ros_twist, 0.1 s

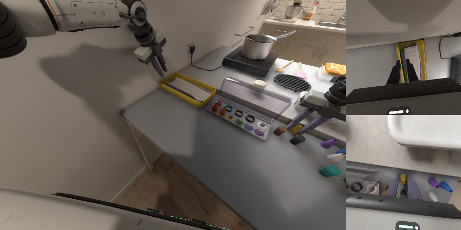R 519 -452 17, 0 0 -100, -51 -86 0, 29. L 678 159 141, 39 -19 -90, 77 -46 43, 20. Base. Head 10 48. Camera 148 14 424, 66 12 -74, 17 -98 0

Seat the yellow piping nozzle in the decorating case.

right_twist: {linear: {x: 0.000, y: 0.000, z: 0.000}, angular: {x: 0.00, y: 0.00, z: 0.00}}
right_gripper: {position: 0.022}
left_twist: {linear: {x: 0.000, y: 0.000, z: 0.000}, angular: {x: 0.00, y: 0.00, z: 0.00}}
left_gripper: {position: 0.020}
cmd_vel: {linear: {x: 0.000, y: 0.000}, angular: {z: 0.00}}
head: {pan: 0.00, tilt: 0.00}
